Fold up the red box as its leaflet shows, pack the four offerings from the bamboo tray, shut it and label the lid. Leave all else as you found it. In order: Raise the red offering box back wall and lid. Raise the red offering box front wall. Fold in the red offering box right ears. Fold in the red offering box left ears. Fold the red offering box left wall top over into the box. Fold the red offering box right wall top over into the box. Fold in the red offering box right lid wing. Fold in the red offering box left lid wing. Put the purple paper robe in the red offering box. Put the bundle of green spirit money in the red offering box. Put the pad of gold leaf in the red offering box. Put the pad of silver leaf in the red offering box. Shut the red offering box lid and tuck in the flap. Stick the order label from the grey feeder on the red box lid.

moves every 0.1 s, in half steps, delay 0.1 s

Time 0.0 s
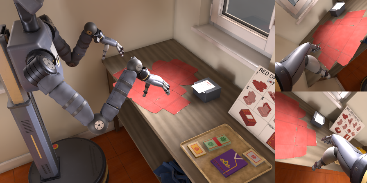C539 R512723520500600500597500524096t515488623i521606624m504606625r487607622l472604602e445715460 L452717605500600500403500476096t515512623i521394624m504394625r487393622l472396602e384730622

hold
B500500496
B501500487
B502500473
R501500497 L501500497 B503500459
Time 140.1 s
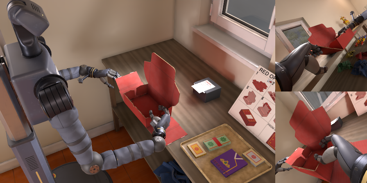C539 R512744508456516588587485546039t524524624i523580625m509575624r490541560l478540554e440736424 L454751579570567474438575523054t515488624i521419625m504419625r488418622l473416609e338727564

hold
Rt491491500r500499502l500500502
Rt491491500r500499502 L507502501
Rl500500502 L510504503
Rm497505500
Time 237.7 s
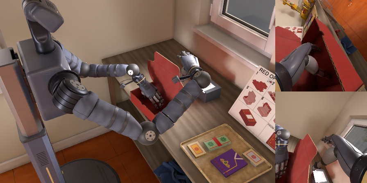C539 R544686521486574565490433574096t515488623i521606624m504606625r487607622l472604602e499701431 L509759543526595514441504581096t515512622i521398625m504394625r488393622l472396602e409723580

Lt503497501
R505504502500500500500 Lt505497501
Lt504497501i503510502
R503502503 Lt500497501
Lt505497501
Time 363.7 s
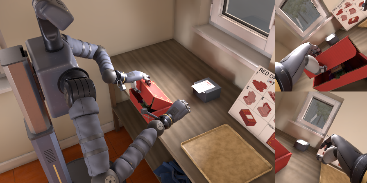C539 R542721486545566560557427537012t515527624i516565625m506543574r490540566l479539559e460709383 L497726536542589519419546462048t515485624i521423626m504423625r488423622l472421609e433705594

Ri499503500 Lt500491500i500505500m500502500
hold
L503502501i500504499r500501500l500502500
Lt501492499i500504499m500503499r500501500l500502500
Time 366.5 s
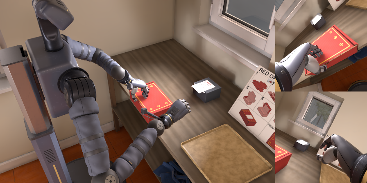C539 R542721486545566560557427537014t515526624i515567625m506543574r490540566l479539559e460709383 L492741533501600500408500460044t515483624i521423625m504425625r488423622l472422609e430707593

L509452512501536502500
L511448517500540500500
L519456531499548503500
L529466551500560504500e471436561
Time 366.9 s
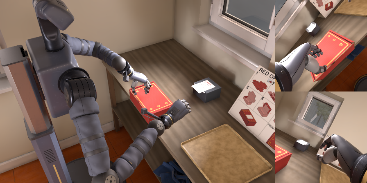C539 R543721486545566560557427537014t515526624i515567625m506543574r490540566l479539559e460709383 L494732536499600500401499486044t515483624i521424625m504424625r488423622l472422609e430701600

L538472562500566504500e466434561
L541476565499566503500
L546476566499566503500
L548476565500566504500
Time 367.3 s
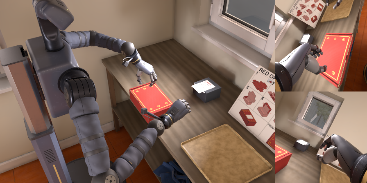C539 R543721486545566560557427537014t515526624i515567625m506543574r490540566l479539559e460709383 L502727549496600502406495534044t515483624i521424625m504424625r488423622l472422609e424688611

L534482547499546503500
L514492518500520500500
hold
L497500499
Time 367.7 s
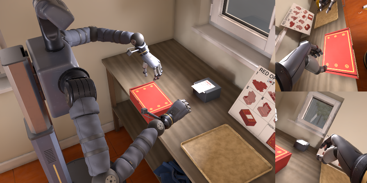C539 R543721486545566560557427537014t515526624i515567625m506543574r490540566l479539559e460709383 L508723557495600503419494558044t515483624i521424625m504424625r488423622l472422609e425682613

hold
hold
hold
L498502501
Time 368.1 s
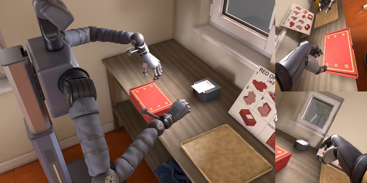C539 R543721486545566560557427537014t515526624i515567625m506543574r490540566l479539559e460709383 L508723557495600503419494558044t515483624i521424625m504424625r488423622l472422609e425682613

hold
hold
R506504541500502500500
R509506582500506500500
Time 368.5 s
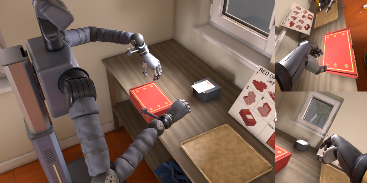C539 R543721487545566560557427537014t515526624i515567625m506543574r490540566l479539559e460709383 L507724557495600503419494558044t515483624i521424625m504424625r488423622l472422609e425682613

R512506601500506500500
R510506601500506500500
R510506600500506500500
R509506598500506500500
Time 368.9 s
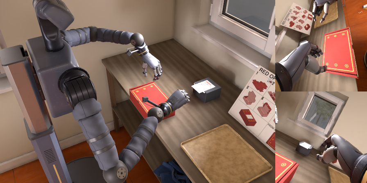C539 R545723508548566558559427534014t515526624i515567625m506543574r490540566l479539559e467722401 L507724557495600503419494558044t515483624i521424625m504424625r488423622l472422609e425682613

R509506598500504500500
R511508597500504500500e513528602
R519516591500506500500e510520600
R526526582e504516595
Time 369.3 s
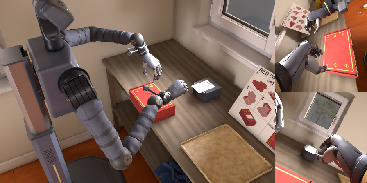C539 R548724529550566556560427532014t515526624i515567625m506543574r490540566l479539559e470730424 L507724557495600503419494558044t515483624i521424625m504424625r488423622l472422609e425682613

R536540563500502500500e502510579
R543550543e503502561
R551556529e504498552
R548554522e505498550
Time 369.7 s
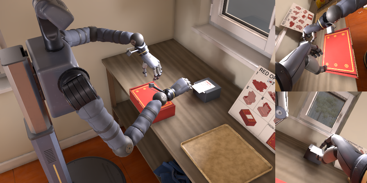C539 R557734542551566555561427532014t515526624i515567625m506543574r490540566l479539559e472732442 L507724557495600503419494558044t515483624i521424625m504424625r488423622l472422609e425682613

R527536513e502498532
Re500498511
R500500500
hold
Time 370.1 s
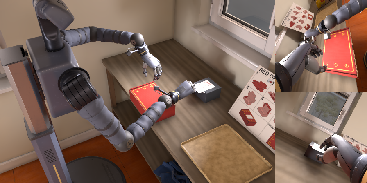C539 R562740545551566555561427531014t515526624i515567625m506543574r490540566l479539559e472731448 L507724557495600503419494558044t515483624i521424625m504424625r488423622l472422609e425682613

hold
R516510507
R529520514
R533518517
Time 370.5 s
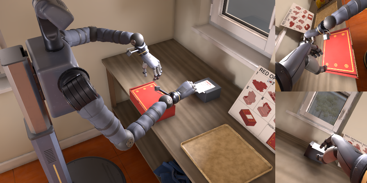C539 R564741546551566555561427531014t515526624i515567625m506543574r490540566l479539559e472731450 L507724557495600503419494558044t515483624i521424625m504424625r488423622l472422609e425682613

R530510516
R531502513
R527500513
R516498509
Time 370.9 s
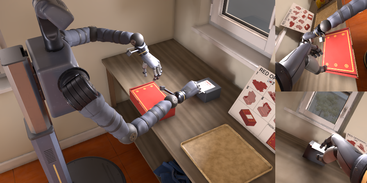C539 R571743549551566555561427531014t515526624i515567625m506543574r490540566l479539559e476728456 L507724557495600503419494558044t515483624i521424625m504424625r488423622l472422609e425682613

hold
hold
Rt500504500i500497500
Rt500505500i500496500
Rt500505500
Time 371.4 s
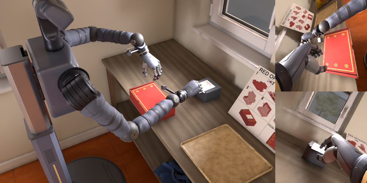C539 R572743550551566555561427531012t515528624i515566625m506543574r490540566l479539559e478727458 L507724557495600503419494558044t515483624i521424625m504424625r488423622l472422609e425682613

Rt499504500i500496500
Rt500504500i501496500
Rt500504500i501496500
Rt500504500i500496500
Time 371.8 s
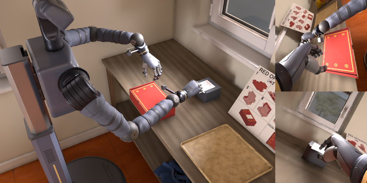C539 R572743550551566555561427531004t515533624i516561625m506543574r490540566l479539559e478727458 L507724557495600503419494558044t515483624i521424625m504424625r488423622l472422609e425682613

Rt500504500i500496500
Rt500504500i500496500
Rt500504500i501495500
Rt500505500i500501500
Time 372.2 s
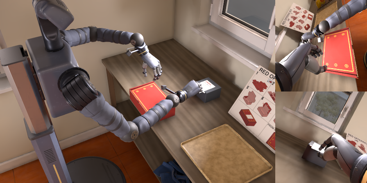C539 R572743550551566555561427531000t515537625i516558626m506543574r490540566l479539559e478727458 L507724557495600503419494558044t515483624i521424625m504424625r488423622l472422609e425682613

Rt500506500i500501500
Rt500505498i500495498m500500499
Rt500506497i501491497m500500497r500500497l500500498
hold
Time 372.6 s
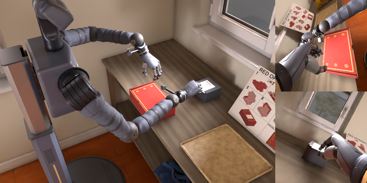C539 R572743550551566555561427531000t515540625i516558626m506543574r490540566l479539559e477727458 L507724557495600503419494558044t515483624i521424625m504424625r488423622l472422609e425682613

Ri501492498m500500497r500500497l501500497
Rm500500497r500500497
Rm500500497r500500497l501501498
Rm500500497l500501498
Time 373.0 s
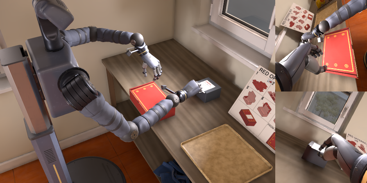C539 R572743550551566555560427531000t515539624i516556626m506544570r490540562l479539556e478727458 L507724557495600503419494558044t515483624i521424625m504424625r488423622l472422609e425682613

R500500500t501506499m500500497r500501498
R500484500l500501498
R500464500
R503446501
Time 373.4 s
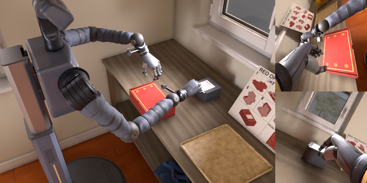C539 R572741550551566555561427531000t515541624i516555625m506544567r490541560l479541554e478727458 L507724557495600503419494558044t515483624i521424625m504424625r488423622l472422609e425682613

R503432503501500497500
R503428501503500492500t500502499e526488483
R496432500506500487500i500497499l500500501
R485442495511500478500m500500501l500499501
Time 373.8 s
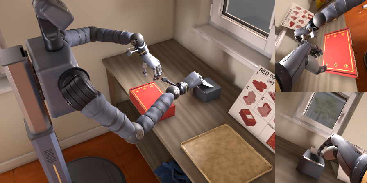C539 R573727550553563556558424530000t515541624i516553625m506544567r490541559l479541553e484725454 L507724557495600503419494558044t515483624i521424625m504424625r488423622l472422609e425682613

R470458489515502473500r499500501
R439476481511504478500
R413488472506506489500
R401494468502508495500
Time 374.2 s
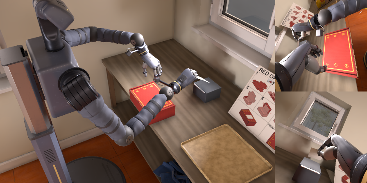C539 R563718547563550559546414523000t515541624i516553625m506544568r490541560l478540554e472731455 L507724557495600503419494558044t515483624i521424625m504424625r488423622l472422609e425682613

R399500469501508497500
R398502472502508499500t501503499e396522483
R399502474500508500500t501504499i501496499r500501499e408514470
R399504474500506500500m500500499e411508467
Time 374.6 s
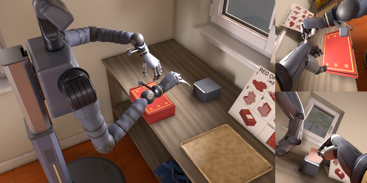C539 R541718541567548556546413519000t515541624i516553625m506544568r490541560l478540554e450738452 L507724557495600503419494558044t515483624i521424625m504424625r488423622l472422609e425682613

R398508472l500501499e413504460
R398510472500502500500e422500450
R399512474e437494439
R399514474e452490429
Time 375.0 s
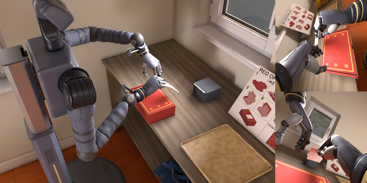C539 R520719534569548554546413518000t516541624i517553625m506544567r490542559l478541554e432739443 L507724557495600503419494558044t515483624i521424625m504424625r488423622l472422609e425682613

R406514475e472488425
R440510485e491492450
R479504496
hold
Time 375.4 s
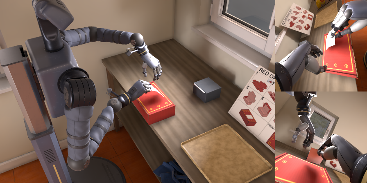C539 R504721530569548554546413518000t516541624i517553625m506544567r490542559l478541554e425737429 L507724557495600503419494558044t515483624i521424625m504424625r488423622l472422609e425682613

Rt500503499i500497499
Rm500500501r500500501l501499501
hold
R500508500506498504500e510500492
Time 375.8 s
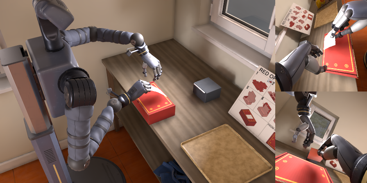C539 R504721530569548554546413518000t515541624i516553625m506544567r490542560l478540554e425737429 L507724557495600503419494558044t515483624i521424625m504424625r488423622l472422609e425682613

R502520499516496509500e528500478
R499532498518496508500e539498467
R493538492510498504500e530496468
R484542491
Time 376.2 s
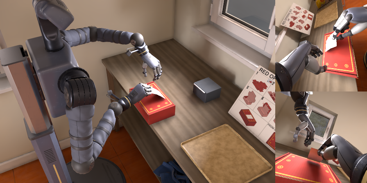C539 R504726530565546560550414511000t515541624i516553625m506544568r490542560l479540555e430736425 L507724557495600503419494558044t515483624i521424625m504424625r488423622l472422609e425682613

R481544490
R482542492
R487542494
R492532497
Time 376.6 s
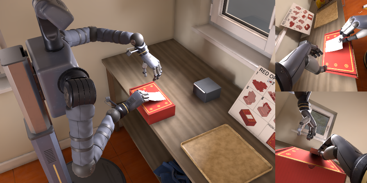C539 R500735528565546561550414511000t515541624i516553625m506544568r490542560l479540555e432735420 L507724557495600503419494558044t515483624i521424625m504424625r488423622l472422609e425682613

hold
hold
R500500500
hold
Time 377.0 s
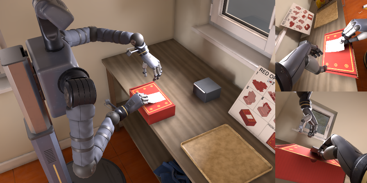C539 R499738528565546561550414511000t516541624i516553625m506544568r490542560l479540555e432735419 L507724557495600503419494558044t515483624i521424625m504424625r488423622l472422609e425682613

L504510483
L513530456
L517544435
L519548428
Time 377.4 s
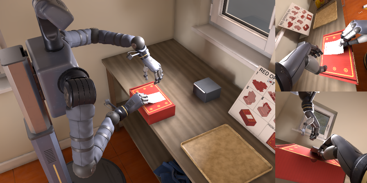C539 R499738528565546560550414511000t515541624i516553625m506544568r490542560l479540555e432735419 L509728551495600503419494558044t515483624i521424625m504424625r488423622l472422609e427684611

L515548440
L507550463
L501548482
L500540494
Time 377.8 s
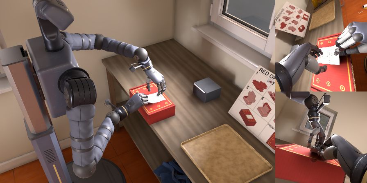C539 R499738528565546560550414511000t516541624i516553625m506544568r490542560l479540555e432735419 L511739540494600503419494558044t515483624i521424625m504424625r488423622l472422609e433690604

L500528500i500499500
L496526501501500502500
Li500496501
Li500495501m500497502
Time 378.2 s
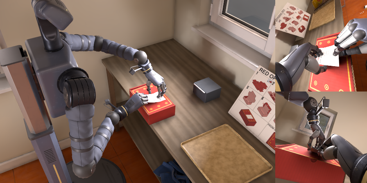C539 R499738528565546560550414511000t515541624i516553625m506544568r490542560l479540555e433735419 L512741539497600502419497558041t515483624i521427624m504426624r488423622l472422609e433693603

Li500494502m500496502
Rt501502500i500499500 Li500493502m500495503
Rt501500500i500499500 L497522503i500492502
Rt500498500i500501500 Li500491502m500494503
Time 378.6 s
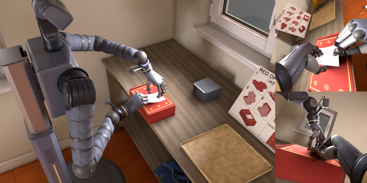C539 R499738528565546560550414511000t515541624i516554625m506544568r490542560l479540555e433735419 L512740539498600502419497558042t515483624i521427625m504426624r488423622l472422609e432693603

Rt500497500i500503500
Rt500496500i499505500 Li500490501
Rt500494500i499506500m500500502r500499501l500500501 Li500489501m501493502
Rt500493500i499505500r500500502l500499502
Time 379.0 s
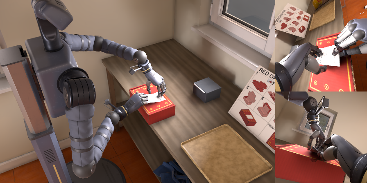C539 R499738528565546560550414511000t515537624i516557625m506544568r490542560l479540555e433735419 L512740539498600502419497558042t515483624i521427625m504426625r488423622l472422609e432693603

Rt501494500m500500502r500500502l500499504 Li500488501
Rt502496500m500500502r500500502 Li500488501m500492503
Rt502497500m500500502r500500502 Li500487501
R497500497i500501500m500500502r500500502l501500502
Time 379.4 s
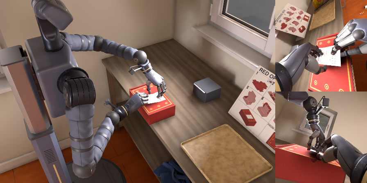C539 R499738528565546560550414511006t514531624i516560625m506544571r490541563l478539558e433735419 L512740539498600502419497558042t515483624i521427625m504425625r488423622l472422609e432693603

R491500495t502499500m500500502r500500502 Li500486501m500491503
R484500493t502500500m500500502
R479498491501498502500t502501500r500499501 Li500486501
R479498491m500500501r500499501 Li500486501m500490503
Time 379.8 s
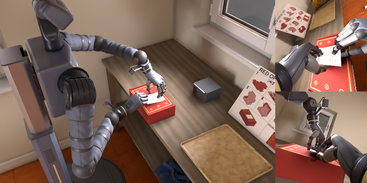C539 R498738527566545560550414510007t514530625i516561625m507544573r490541565l479539560e432735419 L512740539497600501419497558043t515483624i521425625m504425625r488423622l472422609e432693604

R484498493t503501499
Rt500502500 Li500490500
hold
L499526503i500493499m500494502
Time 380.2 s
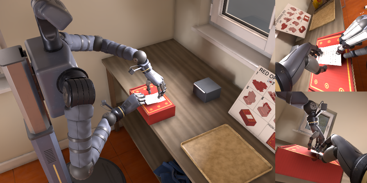C539 R495738526565546561550414511006t516532624i516561625m507544574r490540566l479539560e431734417 L512740539498600502419498558048t515483624i521420626m504422626r488423622l472422609e432693603

hold
Li500495500m500494502
R507502501 Li500498500
Li500499501m500494503
